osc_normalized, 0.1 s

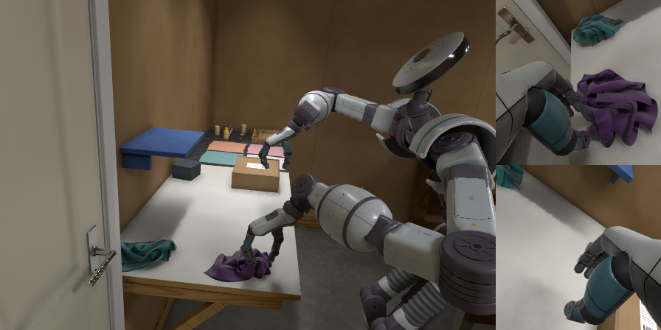R 580 -198 1046, -5 0 -100, 100 0 -5, 55, tips 21 21 153, 30 95 155, 6 96 154. L 612 306 913, 0 1 -100, -97 -26 0, 36, tips 21 -30 153, 30 -86 154, 6 -86 154. Base. Camera 635 1225 1509, 4 -95 -32, -100 -7 7

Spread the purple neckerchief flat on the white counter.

[0.000, 0.000, 0.000, 0.000, 0.000, 0.000, 0.08, 0.000, 0.000, 0.000, 0.000, 0.000, 0.000, 0.000, 0.000, 0.000, 0.000, 0.001, -0.012, 0.000, 0.000, 0.000, 0.40, 0.000, 0.000, 0.000, 0.000, 0.000, 0.000, 0.000, 0.000, 0.000, 0.000, 0.000, 0.000]
